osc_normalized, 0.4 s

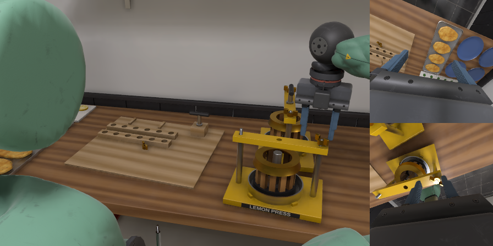R 618 -437 197, 0 0 -100, -28 -96 0, 50. L 697 375 317, 0 0 -100, 0 100 0, 110. Camera -158 -247 582, 89 14 -43, 14 -99 -2

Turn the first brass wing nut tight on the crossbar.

[-0.116, 0.124, -0.001, -0.001, -0.006, 0.114, 0.09, 0.001, -0.005, 0.001, 0.000, 0.000, 0.000, -1.00]
